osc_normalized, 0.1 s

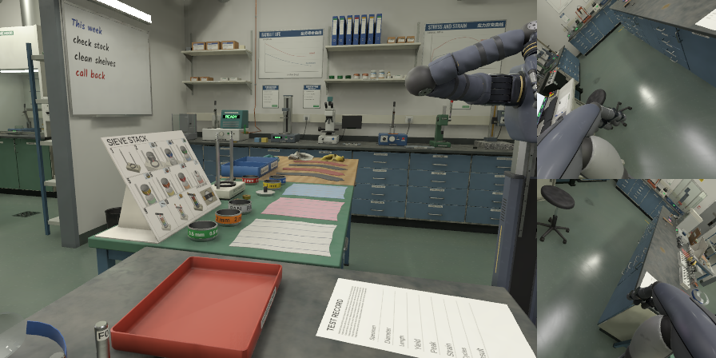R 411 -190 1182, 0 0 -100, 100 0 0, 96, tips 15 -12 123, 21 106 124, 4 106 125, -13 107 122, -28 104 102. L 442 180 1182, 0 0 -100, -100 0 0, 96, tips 15 12 123, 21 -106 124, 4 -106 125, -13 -107 122, -28 -104 102. Base. Camera 1562 -644 1150, -95 -25 -18, -26 97 1

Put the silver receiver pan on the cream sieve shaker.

[0.000, 0.000, 0.000, 0.000, 0.000, 0.000, -1.00, 0.000, 0.000, 0.000, 0.000, 0.000, 0.000, 0.000, 0.000, 0.000, 0.000, 0.000, 0.000, 0.000, 0.000, 0.000, 0.000, 0.000, 0.000, 0.000, 0.000, 0.000, -1.00, 0.000, 0.000, 0.000, 0.000, 0.000, 0.000, 0.000, 0.000, 0.000, 0.000, 0.000, 0.000, 0.000, 0.000, 0.000, 0.116, 0.000, 0.000]
